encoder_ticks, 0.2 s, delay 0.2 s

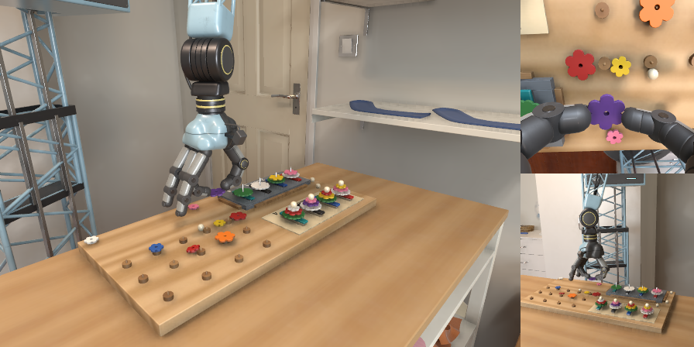R joints -5 71 -17 110 91 17 30, 585 -105 87, 0 0 -100, -54 -84 0, 28, tips 0 -27 158, 30 100 173, 0 24 160, -30 101 174. Torso joints 881. Camera 895 -757 373, -28 90 -32, 95 30 -1
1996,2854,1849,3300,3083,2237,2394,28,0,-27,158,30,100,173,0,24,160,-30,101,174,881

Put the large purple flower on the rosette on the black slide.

1952,2846,1856,3293,3032,2229,2302,13,0,-25,157,30,101,173,0,19,158,-30,101,173,881
